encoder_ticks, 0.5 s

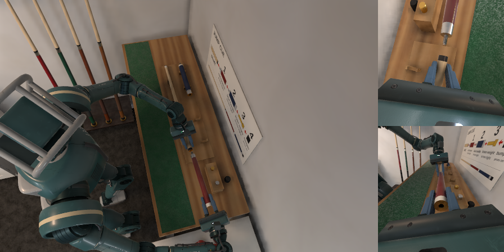R joints 34 24 -2 61 -75 102 -104, 518 -211 110, -1 99 -12, 94 6 34, 25. L joints 54 34 -60 96 70 -68 138, 515 65 54, 22 -49 -84, -97 -2 -24, 21. Torso joints 386. Base. Camera 325 -412 1217, 16 44 -88, 97 -25 5
2440,2326,2027,2743,1199,3205,861,25,2658,2437,1366,3140,2840,1274,3613,21,386,0,0,2048

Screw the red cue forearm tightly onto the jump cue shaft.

2431,2322,2028,2761,1198,3191,869,0,2659,2455,1401,3159,2885,1277,3606,0,386,0,0,2048
